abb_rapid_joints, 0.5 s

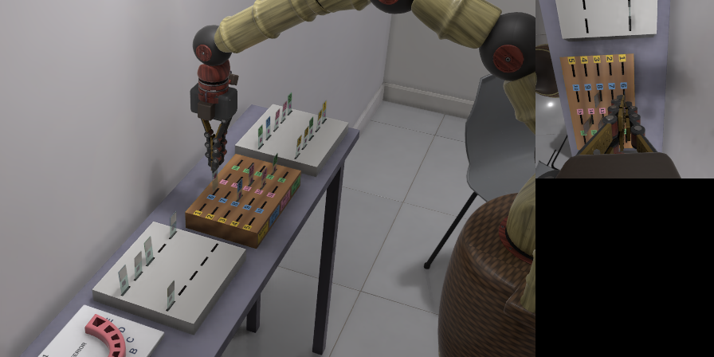R joints -16 38 22 64 0 55 -92, 727 196 133, 0 -1 -100, 95 30 0, 0. Torso joints 282. Base. Camera -284 1226 1083, 52 -63 -57, -76 -65 3
MoveAbsJ [-15.8,37.9,22.3,64.3,-0.4,55.2,-91.7], vmax, fine, tool0;
g_MoveTo 0.0;
Set_torso [281.8];
Set_base [0.0,0.0,0.0];

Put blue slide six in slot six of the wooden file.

MoveAbsJ [-15.9,38.3,22.8,64.4,-0.4,54.2,-91.6], vmax, fine, tool0;
